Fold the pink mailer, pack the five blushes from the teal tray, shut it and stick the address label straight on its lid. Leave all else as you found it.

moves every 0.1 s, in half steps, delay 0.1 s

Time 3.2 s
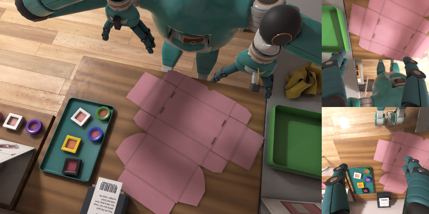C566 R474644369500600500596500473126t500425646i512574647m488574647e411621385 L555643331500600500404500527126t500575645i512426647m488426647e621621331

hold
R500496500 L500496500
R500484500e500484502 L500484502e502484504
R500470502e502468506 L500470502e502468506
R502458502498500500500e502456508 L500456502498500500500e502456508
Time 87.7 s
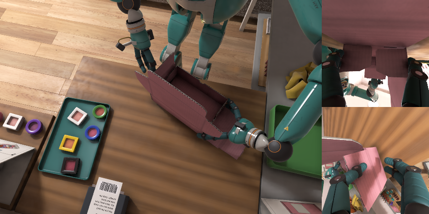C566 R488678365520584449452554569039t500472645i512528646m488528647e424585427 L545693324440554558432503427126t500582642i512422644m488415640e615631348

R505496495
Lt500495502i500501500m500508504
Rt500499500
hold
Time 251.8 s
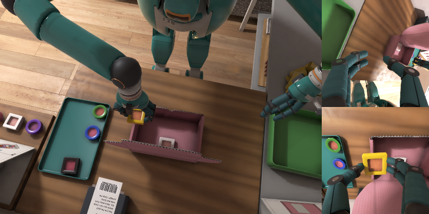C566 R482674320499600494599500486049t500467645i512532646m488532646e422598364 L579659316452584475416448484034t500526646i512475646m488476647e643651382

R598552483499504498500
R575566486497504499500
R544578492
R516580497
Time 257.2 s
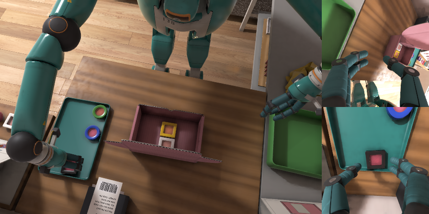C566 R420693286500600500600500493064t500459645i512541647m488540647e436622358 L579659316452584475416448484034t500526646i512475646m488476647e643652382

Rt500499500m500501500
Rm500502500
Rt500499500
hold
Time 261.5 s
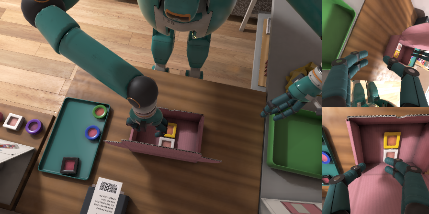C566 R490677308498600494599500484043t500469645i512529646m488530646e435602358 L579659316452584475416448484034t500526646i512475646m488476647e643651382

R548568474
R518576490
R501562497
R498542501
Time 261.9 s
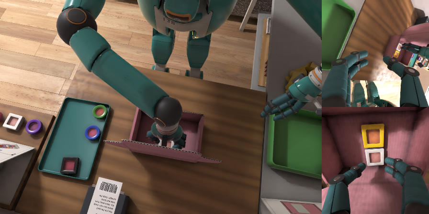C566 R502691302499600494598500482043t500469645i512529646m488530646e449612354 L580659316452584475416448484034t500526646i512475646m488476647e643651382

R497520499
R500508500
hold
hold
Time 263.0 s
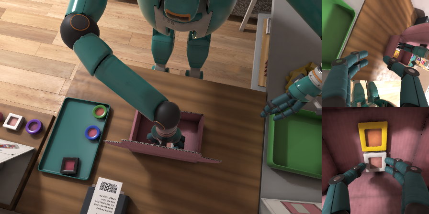C566 R502696302499600493598500482043t500469645i512529646m488530646e449615354 L579659316452584475416448484034t500526646i512475646m488476647e643652382

hold
R496448501t500492500i500508500m500508500
R487402506t500489500i500512500m500511500
R455400523498498501500
R422434544501496502500e410442529
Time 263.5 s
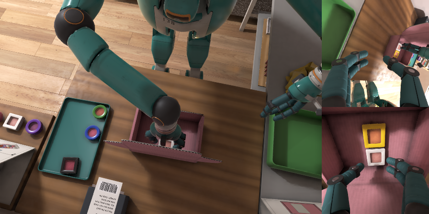C566 R501686302499600493598500482055t500463646i512535646m488535646e446609354 L579659316452584475416447484034t500526646i512475646m488476647e643651382

R400452549502496499500e398452541
R392466549504496499500t500499500
R388478549504494501500
R384488546506494500500
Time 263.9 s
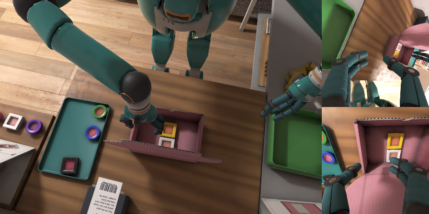C566 R481674312499600493599499485065t500458645i512541646m488540646e426599362 L579659316452584475416447484034t500526646i512475646m488476647e643651382

R382492538506494500500
R381500528506496500500
R385512501506496498500
R390522470504496499500
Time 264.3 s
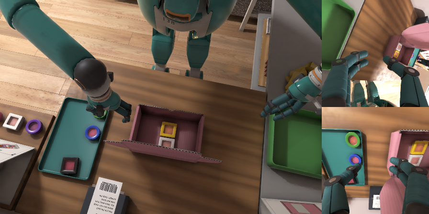C566 R456673321500600497599500489065t500458645i512541646m488540646e407597376 L579659316452584475416447484034t500526646i512475646m488476647e643652382

R406530436500496500500e501520496
R422534414498498501500
R433538402496498499500
R438540404494498500500
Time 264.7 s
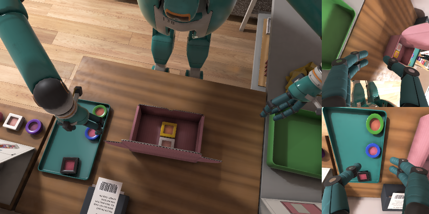C566 R435678309501600498600499492065t500458645i512541646m488540646e406602377 L579659316452584475416448484034t500526646i512475646m488476647e643651382

R447534418
R458526434496498501500
R465522442496498501500
R475518454496500501500
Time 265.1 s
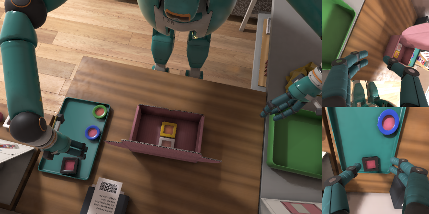C566 R423685292502600496600498493065t500458645i512541646m488540646e417611367 L579659316452584475416448484034t500526646i512475646m488476647e643651382

R488510476
hold
hold
R502500499498500501500
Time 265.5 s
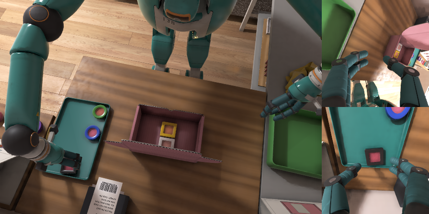C566 R420688286502600495600498493065t500458645i512541646m488540646e424616362 L579659316452584475416448484034t500526646i512475646m488476647e643651382

hold
hold
R498526501500498500500
R496548501500496500500
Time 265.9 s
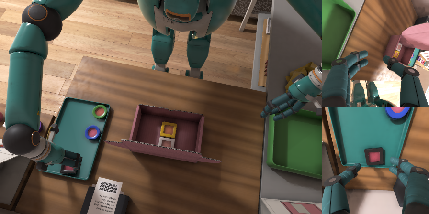C566 R420688286502600494600498493065t500458645i512541646m488540646e424615363 L579659316452584475416448484034t500526646i512475646m488476647e643651382

R499548503
R498532501
R500526500
R500524500
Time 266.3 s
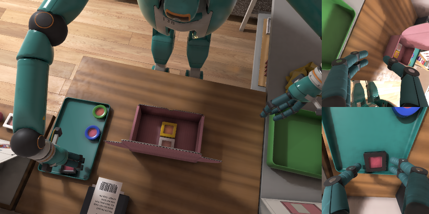C566 R419696286502600494600498495065t500458645i512541646m488540646e426621362 L579659316452584475416448484034t500526646i512475646m488476647e643651382

R500514500
hold
hold
Rt500504500i500496500m500496500
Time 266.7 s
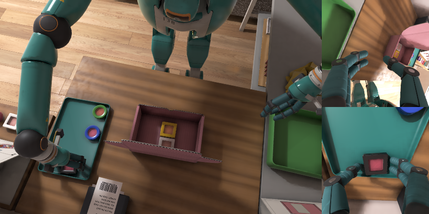C566 R419699286501600494600499495065t500458645i512541646m488540646e427623362 L580659316452584475416448484034t500526646i512475646m488476647e643651382

Rt500507500i500493500m500494500
Ri500495500m500495500
R503506501t500516498i500490499m500489499
Rt500525494i500483497m500483497
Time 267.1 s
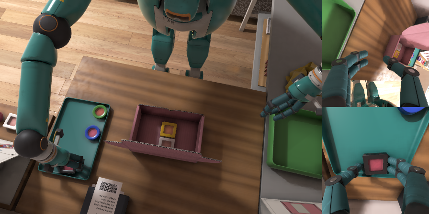C566 R419699286501600494600499495056t500462645i512535646m488535646e427622362 L579659316452584475416448484034t500526646i512475646m488476647e643651382

Rt500525493i500482496m500482496
Rt500524493i500482496m500481496
Rt500523494m500482496
Rt500522495i500483497m500483497
Rt500521495i500484497m500484497
Rt500520495i500485497
R503498501t500519496i500486497m500486497
R502456499
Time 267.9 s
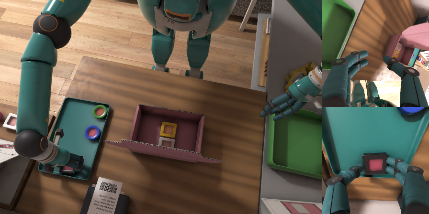C566 R419699286501600494600499495048t500467645i512532646m488532646e427623362 L580659316452584475416448484034t500526646i512475646m488476647e643651382

R503410503t500518496i500487497
R515390520
R529406545502500499500t500517496i500488498m500487498
R542438566504502501500
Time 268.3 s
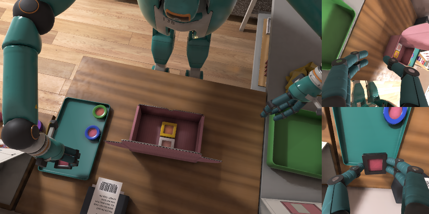C566 R422682289501600494600498495048t500467645i512532646m488532646e420612365 L580659316452584475416447484034t500526646i512475646m488476647e643651382

R555470579506504500500m500488498
R562486589t500516496
R566486594504502501500e461464542
R573486590506504500500e476468531
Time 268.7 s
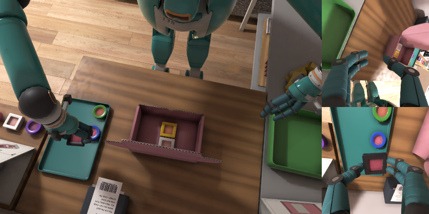C566 R433675307500600496600499493048t500467645i512532646m488532647e407602375 L579659316452584475416447484034t500526646i512475646m488476647e643651382

R583490581506504500500e490476516
R597492553502504499500
R608498522500506500500
R615498491498506501500
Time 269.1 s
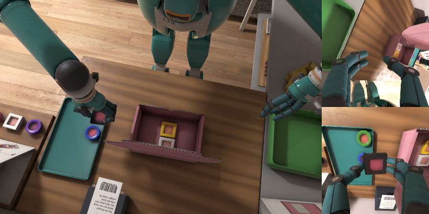C566 R452673321500600497599500490048t500467645i512532646m488532647e405596379 L579659316452584475416448484034t500526646i512475646m488476647e643652382

R614502474496504499500
R610506465496504499500t500515497i500488498
R609512459496506499500
R605522456
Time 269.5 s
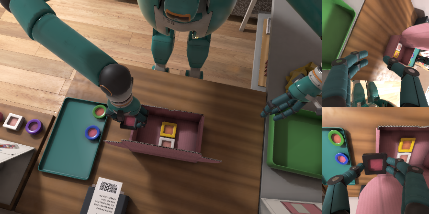C566 R476673315499600495599500486048t500467645i512532646m488532647e419598367 L579659316452584475416448484034t500526646i512475646m488476647e643652382

R602528452497504499500
R592540454497504499500
R581552457500504500500
R552568473
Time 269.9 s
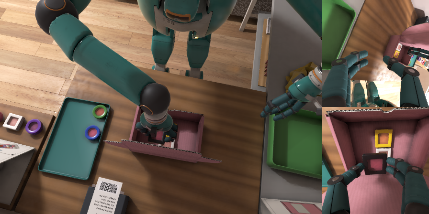C566 R497680305499600494599500483048t500467645i512532646m488532647e439604356 L580659316452584475416448484034t500526646i512475646m488476647e643651382

R522576489497502499500
R503564497e512530498
R497544499
R500522500
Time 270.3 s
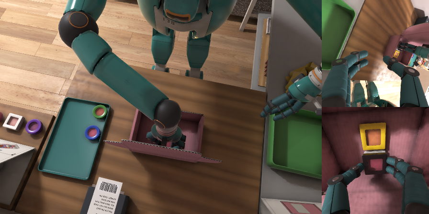C566 R502694302499600493598500482048t500467645i512532646m488532647e449613354 L579659316452584475416448484034t500526646i512475646m488476647e643651382

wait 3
Rt500512497i500491498m500490498
Rt500505499i500496499m500496499
Rt500499500i500501500m500501500
Rt500498500i500502500m500502500
Rt500497500i500503500m500503500
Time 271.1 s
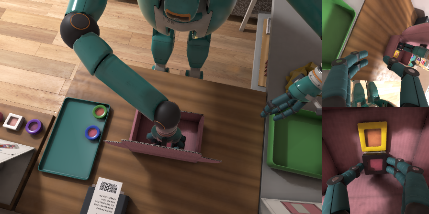C566 R502696302499600493598499482051t500465645i512534646m488533647e450614354 L579659316452584475416448484034t500526646i512475646m488476647e643651382

Rt500497500i500504500m500504500
Rt500491500i500509500m500509500
Rt500493500
Rt500495500
hold
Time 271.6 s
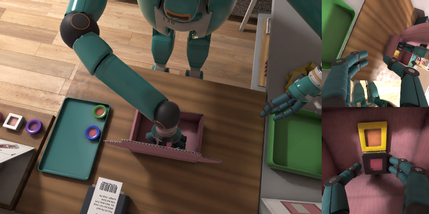C566 R502696302499600493598499482067t500457645i512541647m488541647e450614354 L579659316452584475416448484034t500526646i512475646m488476647e643651382

R500498500
R498462501
R494416502
R471404515501498502500
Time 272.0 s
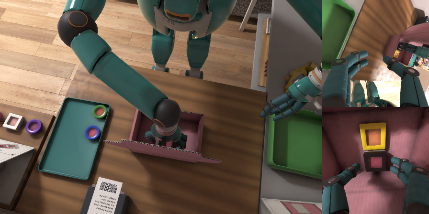C566 R501690302499600493598499482070t500456645i512543646m488543647e449613354 L579659316452584475416448484034t500526646i512475646m488476647e643652382

R440424534501496502500
R413448545500496500500
R402464548502496499500
R397478546504496501500
